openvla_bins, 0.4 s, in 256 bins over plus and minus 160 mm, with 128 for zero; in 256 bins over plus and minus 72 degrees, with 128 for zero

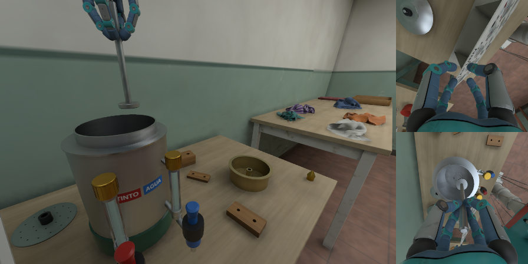R -146 -177 264, 1 94 35, 10 34 -93, 6, tips 0 -9 123, 11 0 123, 0 10 124, -8 0 123. L -443 68 -9, 1 93 36, 91 -15 39, 30, tips 0 22 123, 22 0 123, 0 -22 123, -22 0 123. Base. Camera 393, 0 -93 -35

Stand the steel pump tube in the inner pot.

106 157 141 128 128 128 0 128 128 128 128 128 128 128 128 127 128 128 127 128 128 128 128 128 128 61 128 128 128 128 128 128 128 128 128 128 128 128 128 128 128
